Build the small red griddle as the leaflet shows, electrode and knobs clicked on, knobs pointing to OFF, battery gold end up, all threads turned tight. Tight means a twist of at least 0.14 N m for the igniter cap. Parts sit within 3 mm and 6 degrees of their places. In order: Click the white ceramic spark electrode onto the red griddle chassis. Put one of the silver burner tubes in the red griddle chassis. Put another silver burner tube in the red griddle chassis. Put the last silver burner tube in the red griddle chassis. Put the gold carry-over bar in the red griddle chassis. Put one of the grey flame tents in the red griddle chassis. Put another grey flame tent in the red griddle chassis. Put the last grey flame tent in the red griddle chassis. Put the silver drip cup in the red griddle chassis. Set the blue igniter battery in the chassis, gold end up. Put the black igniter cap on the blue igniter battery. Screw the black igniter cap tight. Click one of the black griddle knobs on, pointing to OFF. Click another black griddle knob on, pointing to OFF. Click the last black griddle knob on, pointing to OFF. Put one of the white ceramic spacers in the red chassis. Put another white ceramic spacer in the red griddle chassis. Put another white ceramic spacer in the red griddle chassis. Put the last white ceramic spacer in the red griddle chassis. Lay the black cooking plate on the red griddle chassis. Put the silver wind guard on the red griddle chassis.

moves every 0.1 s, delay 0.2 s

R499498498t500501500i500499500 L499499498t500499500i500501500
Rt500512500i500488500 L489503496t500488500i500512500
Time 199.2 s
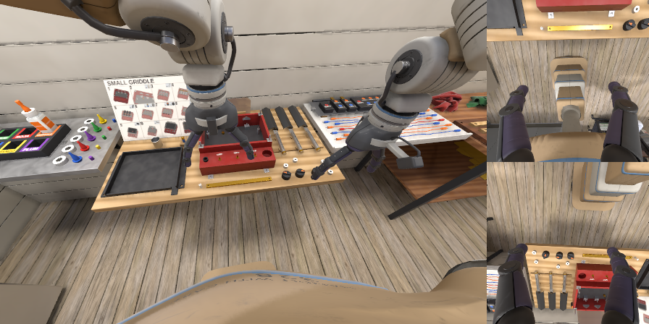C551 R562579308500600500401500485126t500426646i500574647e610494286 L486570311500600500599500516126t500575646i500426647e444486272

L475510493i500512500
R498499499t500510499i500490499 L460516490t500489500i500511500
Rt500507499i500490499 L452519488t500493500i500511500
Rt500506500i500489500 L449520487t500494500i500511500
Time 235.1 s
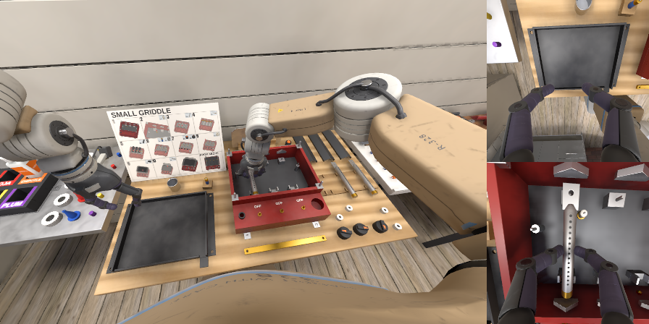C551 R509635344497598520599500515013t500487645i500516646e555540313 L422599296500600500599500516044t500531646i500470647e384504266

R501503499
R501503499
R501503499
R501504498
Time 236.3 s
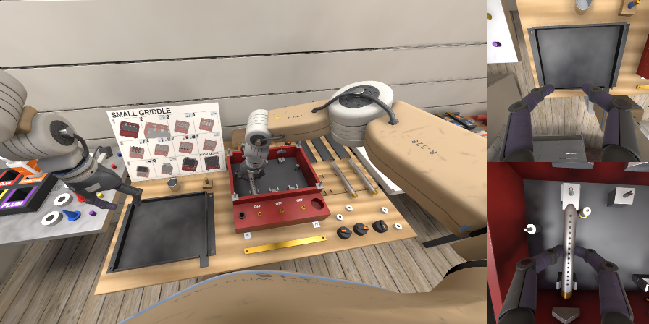C551 R509639344497598520599500515012t500487645i500516646e554542313 L422599296500600500599500516044t500531646i500470647e384504266

hold
Rt500513495i500480492
Rt500501500i500499500
Rt500498500i500502500
Rt500496500i500504500
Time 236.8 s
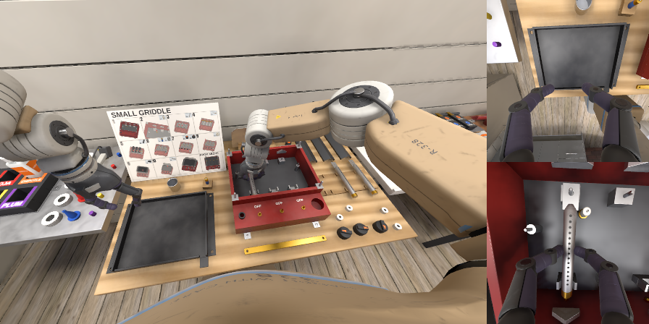C551 R509639344497598520599500515014t500485646i500516646e554542313 L422599296500600500599500516044t500531646i500470647e384504266

Rt500492499i500507500
Rt500491499i500508500
Rt500494500i500504500
hold
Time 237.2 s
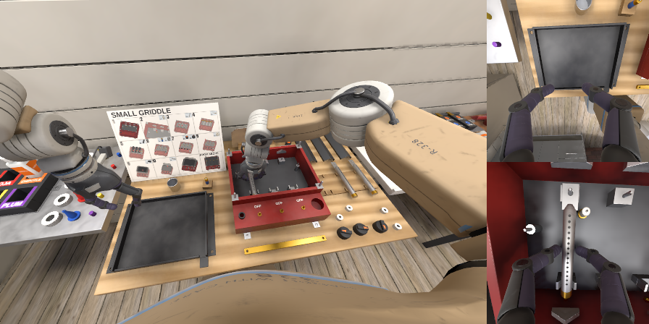C551 R509639344497598520599500515028t500478645i500523646e554542313 L422599296500600500599500516044t500531646i500470647e384504266

R501489499
R502471499
R509457499t500499500i500501500
R521453499
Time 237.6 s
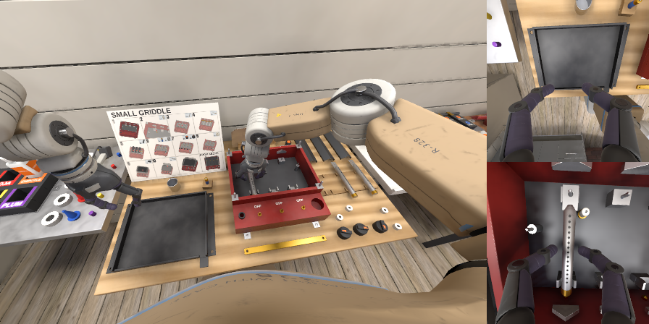C551 R509634344497598520599500515032t500475646i500524646e555539313 L422599296500600500599500516044t500531646i500470647e384504266

R536460499
R549475499500500500500
R558489499
R561496499501500500500
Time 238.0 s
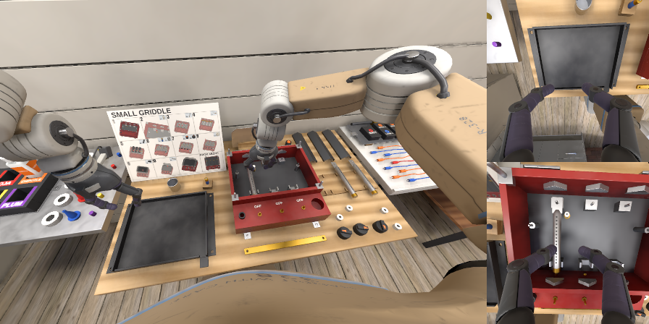C551 R524619344497598521599500516034t500474646i500525646e570528315 L422599296500600500599500516044t500531646i500470647e384504266

R560498499
R560499499501500500500
R559499499
R559499499501500500500
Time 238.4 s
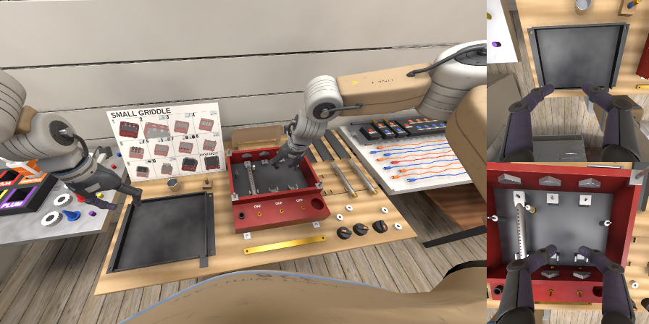C551 R548618344496597522599500516034t500474646i500525646e593527311 L422599296500600500599500516044t500531646i500470647e384504266

R558499499501500500500
R558499499
R559501499501501500500e538502472
R557504499502501500500e533503472
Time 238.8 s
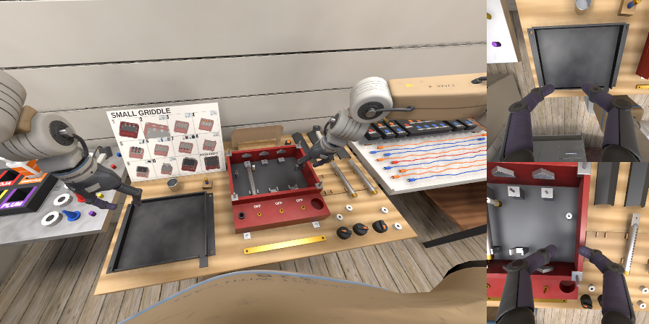C551 R569618344496597523599501516034t500474646i500525646e613528301 L422599296500600500599500516044t500531646i500470647e384504266

R546512499
R528522499
R513523499
hold
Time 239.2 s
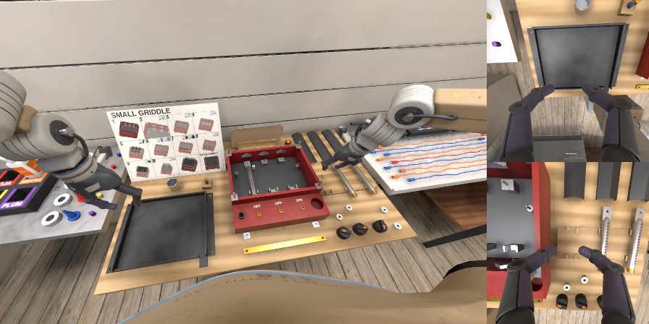C551 R588625344495597525599501515034t500474646i500525646e623531292 L422599296500600500599500516044t500531646i500470647e383504266

R499502499
hold
hold
hold
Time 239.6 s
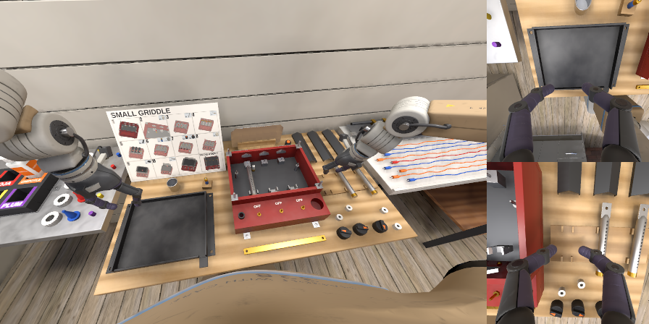C551 R588627344496597525599501515034t500474646i500525646e623533292 L422599296500600500599500516044t500531646i500470647e384504266

hold
R498498499
R497497499
hold
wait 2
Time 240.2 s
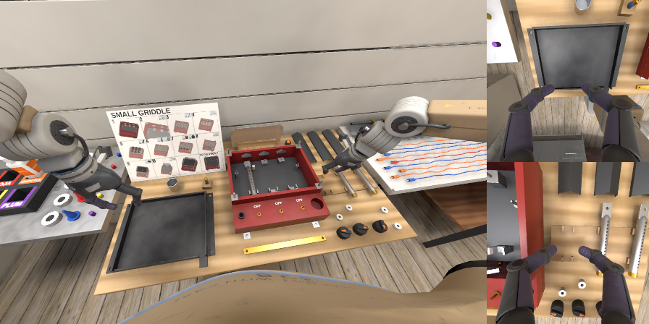C551 R588627344496597525599500515034t500474646i500525646e623533292 L422599296500600500599500516044t500531646i500470647e384504266

B500498500
B500490500
R500499499 B500477500
B500462500
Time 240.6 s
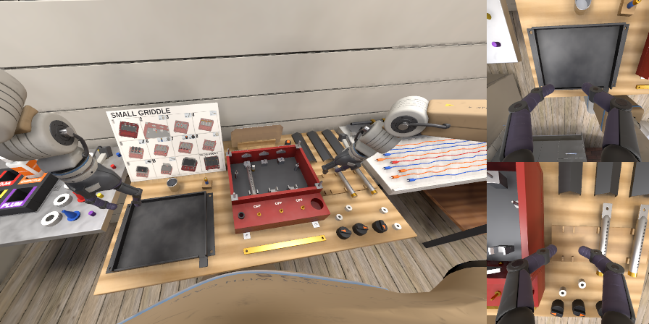C551 R588627345496597525599500515034t500474646i500525646e623533292 L422599296500600500599500516044t500531646i500470647e384504266

B501450500
B501443500
B501439500
B500442499
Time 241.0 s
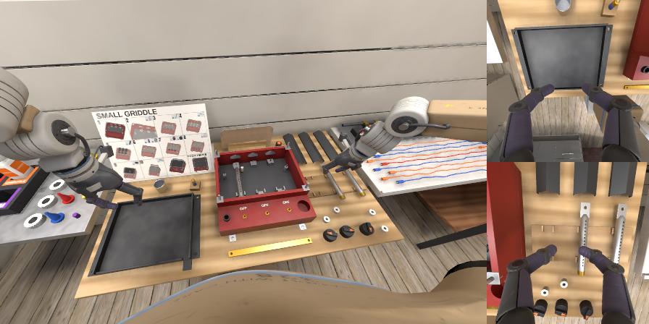C551 R588627345496597525599500515034t500474646i500525646e624533292 L422599296500600500599500515044t500531646i500470647e385504266

B500447499
B500458500
B501471500
B500486500
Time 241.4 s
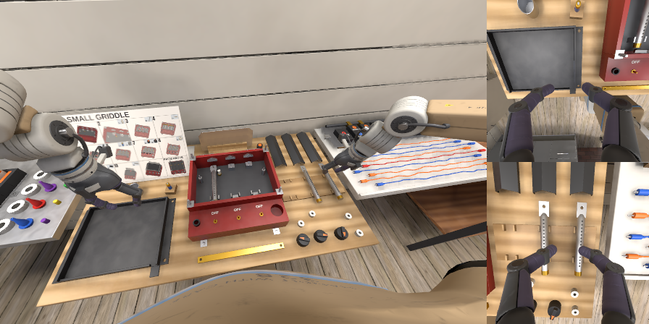C551 R587627344495597525599501515034t500474646i500525646e620533292 L421599296500600500599500516044t500531646i500470647e380504265

hold
hold
hold
hold
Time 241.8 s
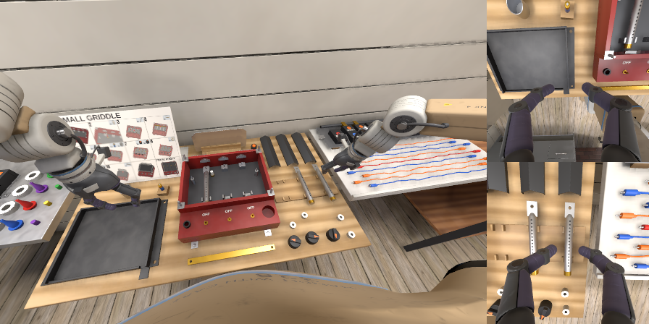C551 R587627345496597525599500515034t500474646i500525646e623532292 L421599296500600500599500516044t500531646i500470647e384504265

hold
hold
hold
hold
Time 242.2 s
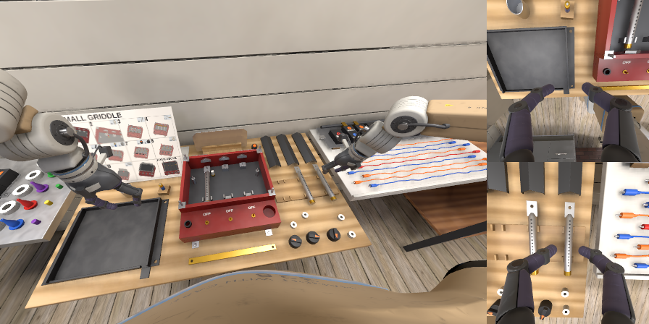C551 R587627344496597525599501515034t500474646i500525646e622533292 L422599296500600500599500516044t500531646i500470647e383504266

R500510499
R501521499
R501525499501499499500
R500520499
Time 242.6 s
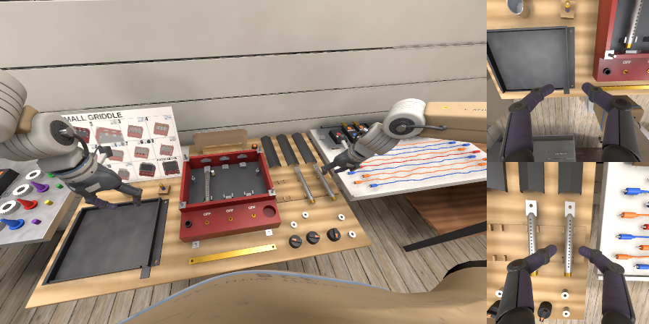C551 R588632345496597525599500515034t500474646i500525646e622535293 L422599296500600500599500516044t500531646i500470647e384504266

R500511499
R500503499
hold
hold
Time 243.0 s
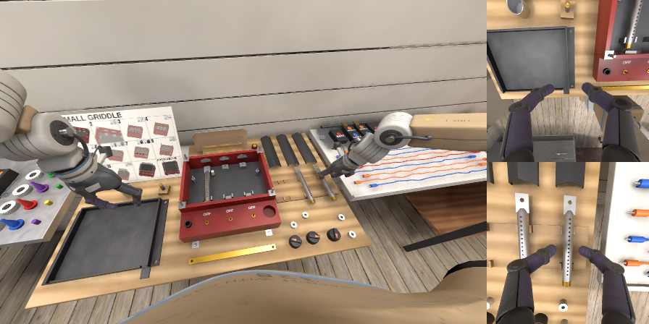C551 R588637345496597525599500516034t500474646i500525646e621538294 L422599296500600500599500516044t500531646i500470647e384504266

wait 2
R500507498
R500516498
R500521498
R500519499500500501500
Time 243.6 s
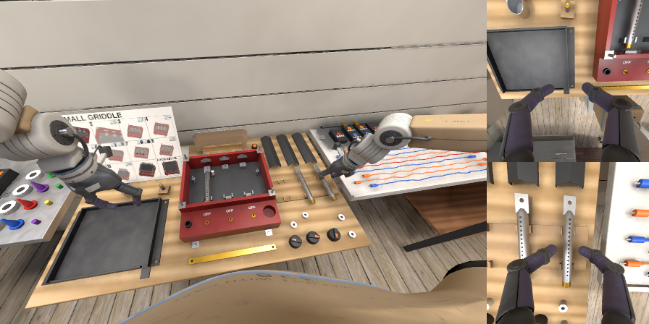C551 R588641345496597525599500515034t500474646i500525646e620539294 L422599296500600500599500516044t500531646i500470647e384504266

R500511499
R500503498
R499499498
hold
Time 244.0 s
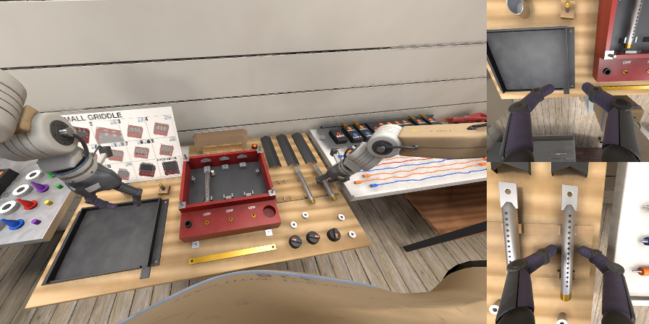C551 R588646345496597525599500515034t500474646i500525646e619542295 L422599296500600500599500516044t500531646i500470647e384504266

Ri500500501
hold
Rt500504501i500496501
Rt500504500i500495500
Rt500505500i500495500
Rt500506500i500494500
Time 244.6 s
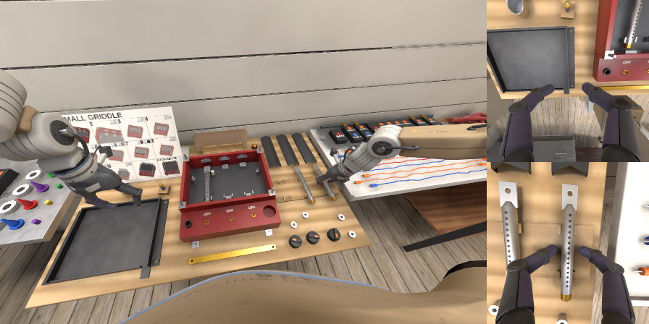C551 R588646345496597526599500515030t500477646i500524647e619542295 L422599296500600500599500516044t500531646i500470647e384504266

hold
Rt500505500i500495500
Rt500506500i500494500
Rt500506500
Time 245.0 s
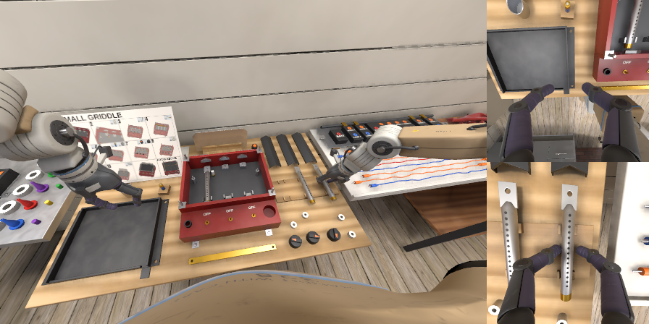C551 R588646345496597525599500515020t500482646i500519647e619542295 L422599296500600500599500516044t500531646i500470647e384504266

Rt500502499i500498499
Rt500510495i500484493
Rt500520490i500470485
Rt500526486i500463478
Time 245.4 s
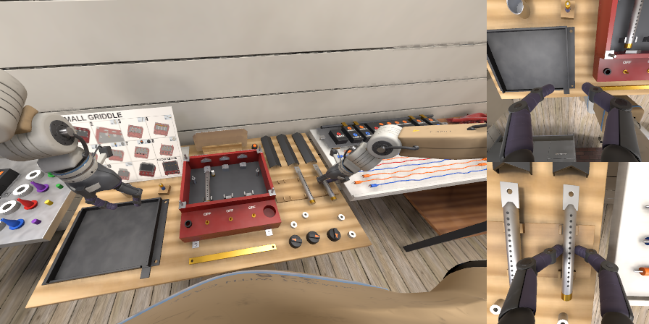C551 R588646345495597525599501516016t500485646i500517646e620542295 L422599296500600500599500516044t500531646i500470647e384504266

Ri500464479
Rt500523488i500467482
Rt500517492i500475488
Rt500511495i500483493
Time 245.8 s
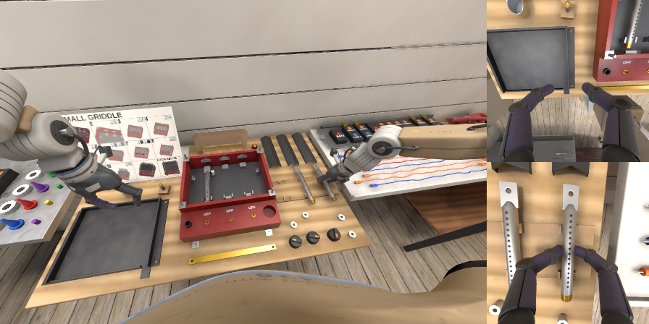C551 R588646344495597525599501515013t500486645i500516646e620543295 L422599296500600500599500516044t500531646i500470647e384504266

Rt500513495i500481492
R500496499t500513495i500482493
R500481499t500512495i500483493
R500463500
R499449500t500514494i500481492
R499444499t500516493i500477490
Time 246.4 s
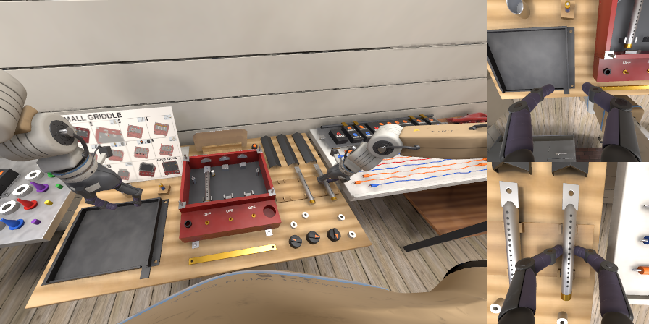C551 R588642344495597526599501516014t500485646i500516646e621539293 L422599296500600500599500516044t500531646i500470647e384504266

R496441499t500519491i500473487e503472495
R491442499t500521490i500470485
R477450499t500524488i500467482
R463462498t500526487i500464479
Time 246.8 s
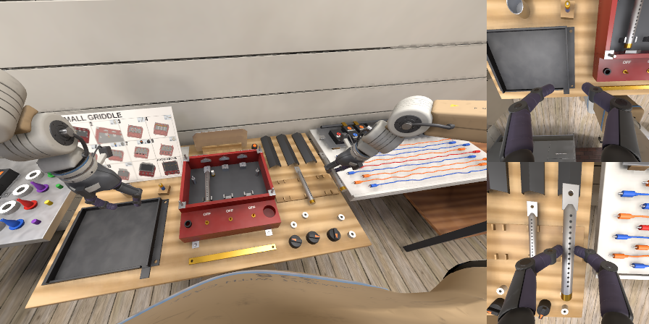C551 R587620344495596526599501516014t500485646i500516646e624529290 L422599296500600500599500516044t500531646i500470647e384504266

R451477498
R444489498
R442497497t500525487
R441498498e453492529
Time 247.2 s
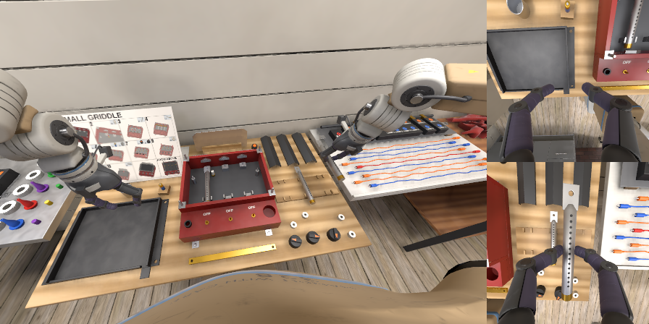C551 R570608344496597526599500515013t500486645i500516646e614523298 L422599296500600500599500516044t500531646i500470647e384504266

R443498497
R443498497
R443498497
R444498498
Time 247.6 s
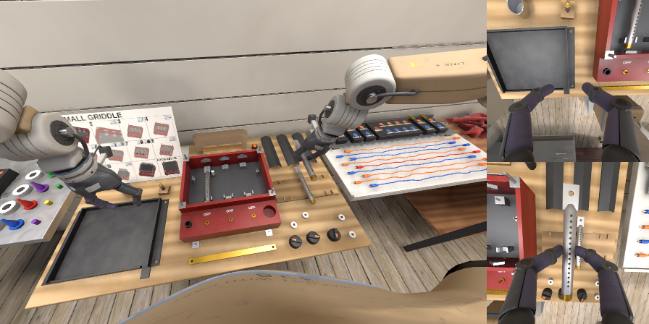C551 R549608344496597525599500515013t500486645i500516646e595520309 L422599296500600500599500516044t500531646i500470647e384504266

R444498498
R445499497
R444503497
R447509497
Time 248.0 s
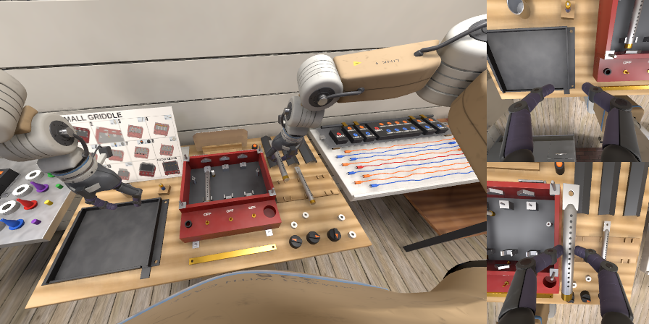C551 R526607343496597525599500515013t500486645i500516646e574521313 L422599296500600500599500516044t500531646i500470647e384504266

R459520498
R472530498
R485539499
R495542499
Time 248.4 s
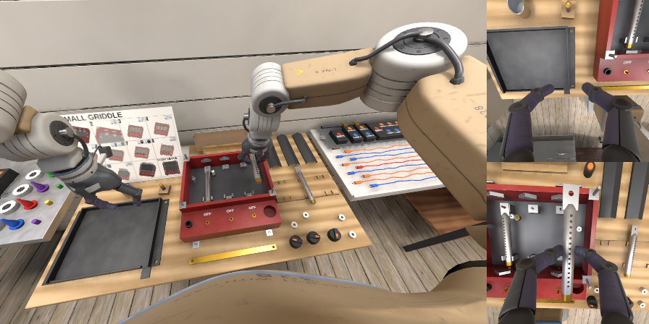C551 R507614342496597525599500515013t500486645i500516646e556527313 L422599296500600500599500516044t500531646i500470647e385504266

R500539499
R502533499
R502519499
hold
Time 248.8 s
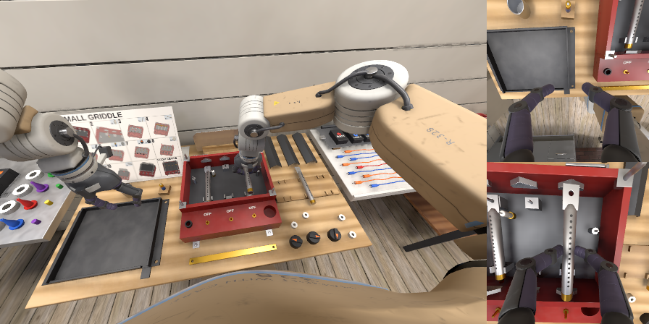C551 R503632342496597525599500515013t500486645i500516646e552538313 L422599296500600500599500516044t500531646i500470647e384504266

hold
hold
hold
hold
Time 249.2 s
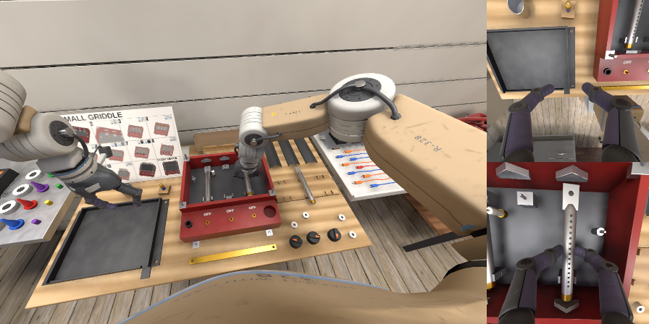C551 R504634342496597525599500515013t500486645i500516646e552539313 L422599296500600500599500516044t500531646i500470647e384504266

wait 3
R503499499
hold
R503499498
hold
hold
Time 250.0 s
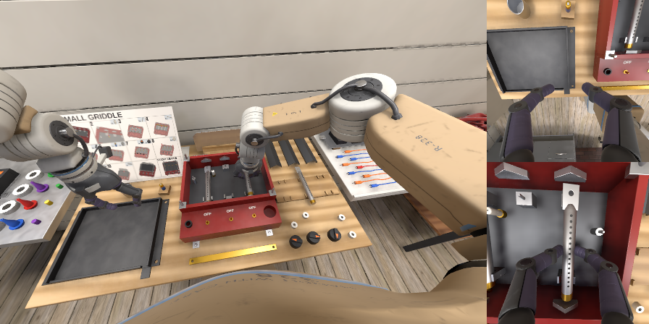C551 R504634343496597525599500516013t500486645i500516646e552539313 L422599296500600500599500516044t500531646i500470647e384504266

hold
R500499499
R499501499498501499500
R499503499
R500503499499500500500
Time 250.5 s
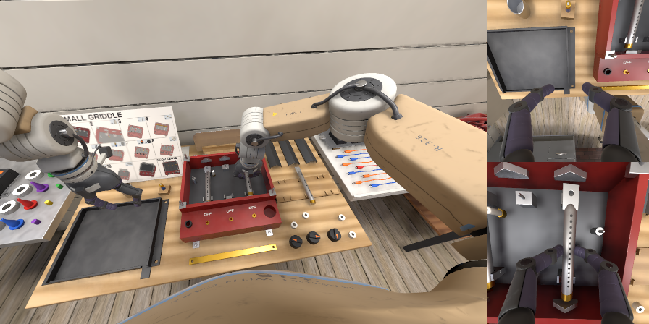C551 R504634342496597524599500515013t500486645i500516646e551540313 L422599296500600500599500516044t500531646i500470647e384504266

R502503499
R502504499
R502504499
R501504499
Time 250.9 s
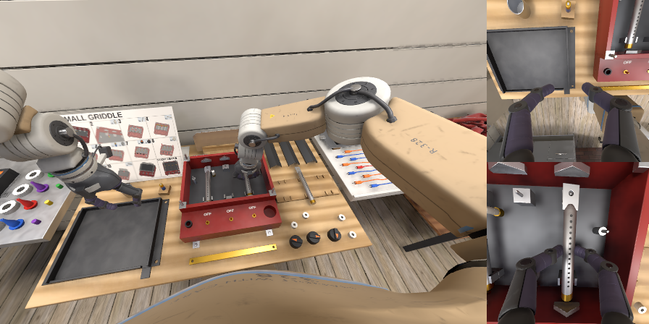C551 R504636342496597523599500515013t500486645i500516646e551541312 L422599296500600500599500516044t500531646i500470647e384504266

R501503499
R501504499
R501504499
R501504499
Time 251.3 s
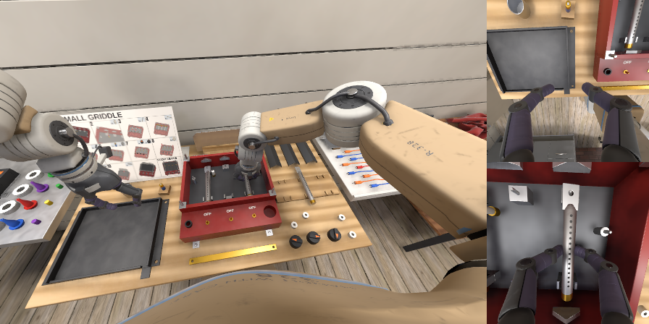C551 R504639342496597523599500515013t500486645i500516646e551542312 L422599296500600500599500516044t500531646i500470647e384504266

hold
R501498499
hold
hold
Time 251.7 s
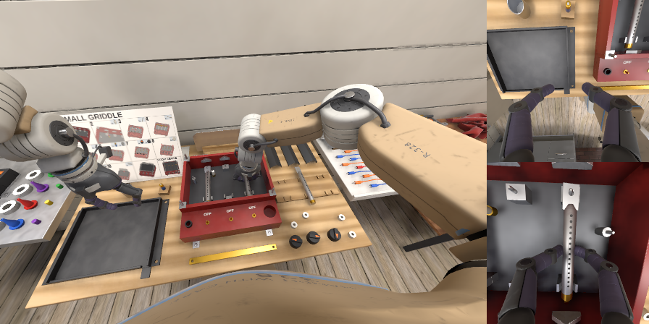C551 R503639343496597524599500515013t500486645i500516646e550543312 L422599296500600500599500516044t500531646i500470647e384504266

R502499498
hold
hold
Rt500521489i500468482
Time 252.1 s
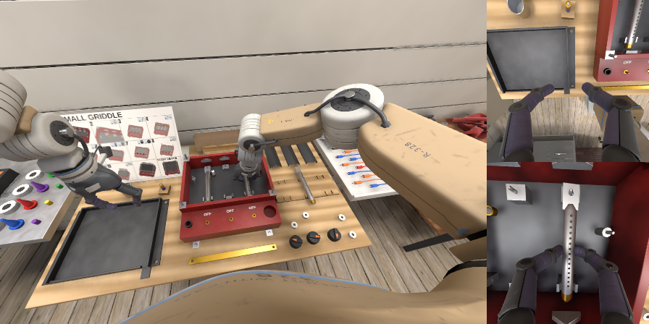C551 R504640342496597524599500515013t500486645i500516646e550543312 L422599296500600500599500516044t500531646i500470647e384504266

Rt500509496i500485494
Rt500499500i500501500
Rt500497500i500503500
Rt500496500i500504500
Rt500492500i500507500
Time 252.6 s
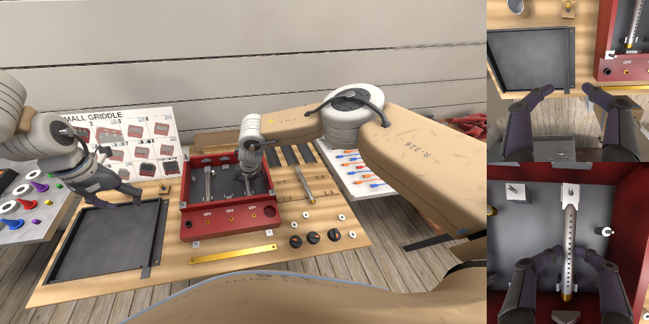C551 R504640342496597524599500515017t500484646i500518646e550543312 L422599296500600500599500516044t500531646i500470647e384504266

Rt500492500
Rt500495500i500504500
R501497499i500501500
R501483499
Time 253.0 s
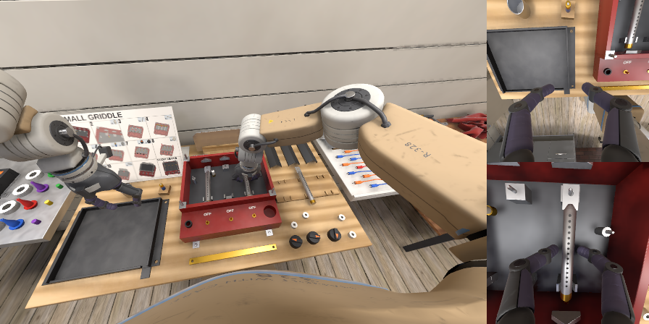C551 R504640342496597524599500515032t500475646i500524646e550543312 L422599296500600500599500516044t500531646i500470647e384504266

R502465499t500499500i500501500
R508452498
R517447498
R532457498
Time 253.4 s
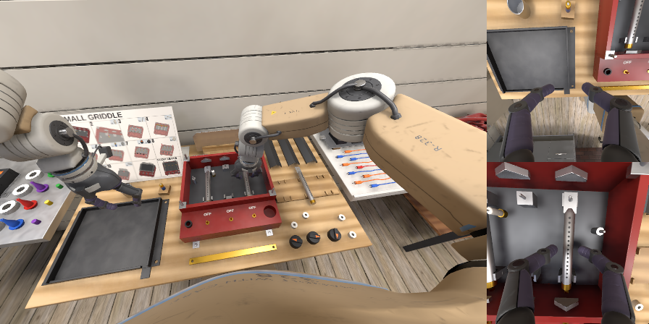C551 R505628342496597524599500515033t500475646i500525646e554535313 L422599296500600500599500516044t500531646i500470647e384504266

R546470498
R556486498500500500500
R560495498
R561499497
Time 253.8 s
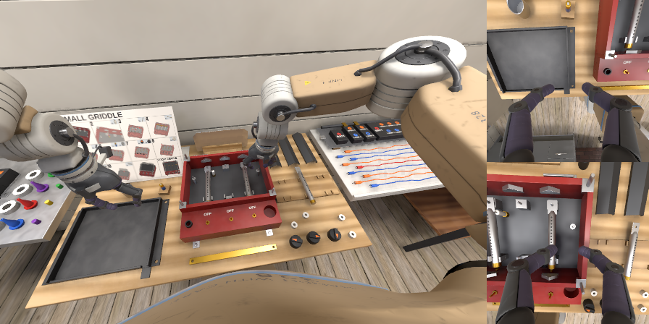C551 R524615342496597525599501515034t500474646i500525646e571526314 L422599296500600500599500516044t500531646i500470647e384504266

R559499497500500499500
R559499497
R559500497
R556508497500500500500
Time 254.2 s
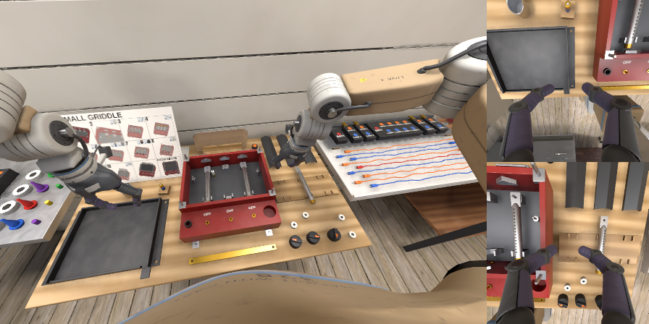C551 R547615341496597525599500515034t500474646i500525646e594526310 L422599296500600500599500516044t500531646i500470647e384504266

R550519498501500500500
R536531498e523517488
R521539499
R509540499
